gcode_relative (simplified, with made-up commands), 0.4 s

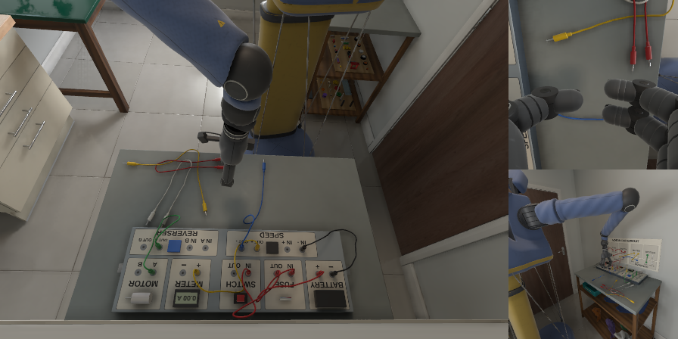R 582 -428 158, -7 -10 -99, -96 28 4, 20, tips 0 -22 159, 15 20 160, -15 21 160. Base. Camera 961 -482 793, -49 17 -86, 21 97 8

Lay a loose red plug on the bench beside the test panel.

G91 G1 X-19.1 Y3.1 Z-2.4 A0.6 B3.9 C26.4 S20.7
